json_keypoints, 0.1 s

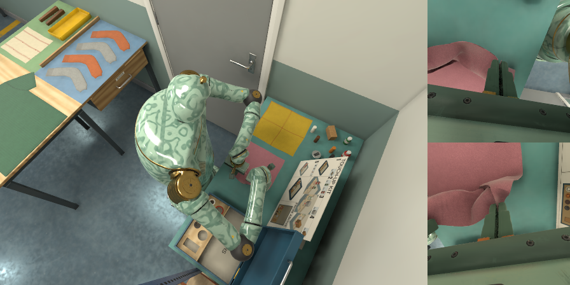R 369 -143 108, 6 10 -99, 83 -55 -1, 2. L 262 -74 108, -6 -9 -99, -83 56 0, 2. Base. Camera 216 -474 1288, -5 44 -90, 100 -1 -6
{"right": {"points": [361.9, -155.6, 227.5, 359.6, -136.9, 108.5, 378.2, -149.1, 108.3]}, "left": {"points": [268.7, -63.4, 227.4, 252.4, -68.2, 108.0, 271.0, -80.7, 108.1]}, "base": [0.0, 0.0, 0.000]}

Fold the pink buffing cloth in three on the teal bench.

{"right": {"points": [363.6, -152.2, 228.4, 363.2, -133.4, 109.4, 379.9, -144.5, 109.3]}, "left": {"points": [271.8, -59.3, 228.1, 256.6, -64.5, 108.8, 273.2, -75.6, 108.8]}, "base": [0.1, -0.1, 0.000]}
